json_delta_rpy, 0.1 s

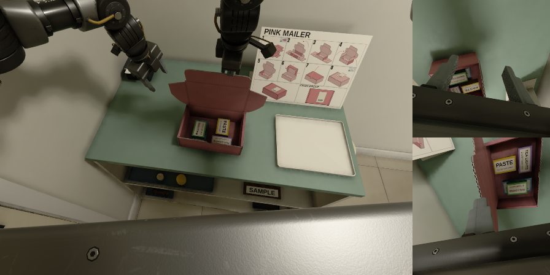R 577 -107 309, 26 -6 -96, -94 24 -26, 0. L 654 135 219, 17 -20 -97, 80 -54 25, 73. Base. Camera 113 -4 730, 49 -3 -87, -6 -100 0

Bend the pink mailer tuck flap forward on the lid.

{"right": {"position": {"x": -7.2, "y": 1.7, "z": -1.7}, "rotation": {"roll": -0.5, "pitch": -1.7, "yaw": 0.2}}}
